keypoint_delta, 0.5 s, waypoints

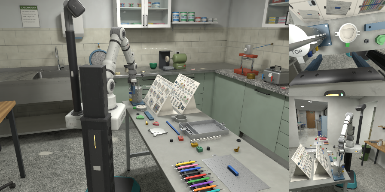R -105 553 1909, 0 100 1, 23 1 -97, 98. Base. Camera 713, 0 30 95, 100 0 0

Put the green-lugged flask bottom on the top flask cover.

R536598448505500504496498492 B500500500
